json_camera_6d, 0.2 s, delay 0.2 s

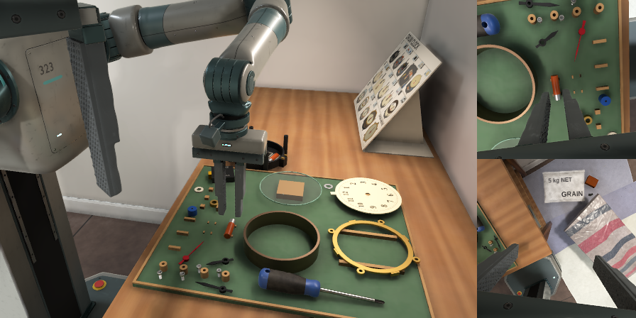R -157 37 265, 0 88 48, -74 33 -59, 128. L -16 97 754, 0 88 48, -98 -10 18, 22. Base. Camera 508, 0 -88 -48
{"right": {"position": [-0.157, 0.037, 0.265], "rotation": [0.677, 0.353, -0.645, -0.736, 0.329, -0.592], "gripper": 0.128}, "left": {"position": [-0.016, 0.097, 0.754], "rotation": [-0.208, 0.470, -0.858, -0.978, -0.102, 0.182], "gripper": 0.022}, "base": [0.000, 0.000, 0.000]}

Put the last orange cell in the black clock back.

{"right": {"position": [-0.157, 0.037, 0.265], "rotation": [0.677, 0.353, -0.646, -0.736, 0.328, -0.592], "gripper": 0.128}, "left": {"position": [-0.018, 0.119, 0.759], "rotation": [-0.208, 0.470, -0.858, -0.978, -0.102, 0.181], "gripper": 0.022}, "base": [0.000, 0.000, 0.000]}
